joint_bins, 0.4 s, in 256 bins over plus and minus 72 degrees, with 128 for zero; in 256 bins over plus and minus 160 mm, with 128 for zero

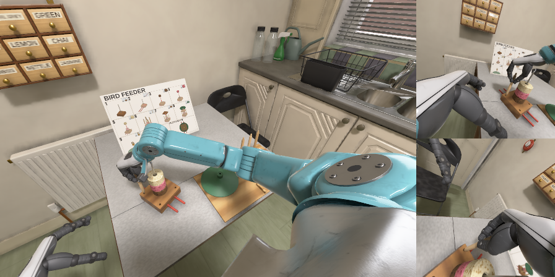R joints 48 29 -44 99 37 -72 14, 553 -136 885, 4 -4 -100, 86 51 1, 0, tips 15 39 124, 21 51 124, 4 58 125. L joints 11 18 -22 117 40 -52 46, 454 32 895, 0 -82 -57, -100 0 0, 96, tips 15 12 123, 21 -106 124, 4 -106 125. Torso joints 305. Base. Head -45 41. Camera 129 -60 1369, 54 -54 -65, -70 -71 0

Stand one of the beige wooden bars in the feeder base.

126 128 127 126 127 131 127 0 128 129 128 128 128 128 128 127 127 128 128 128 128 128 128 128 255 128 128 128 128 128 128 128 128 128 128 128 128 128 128 128
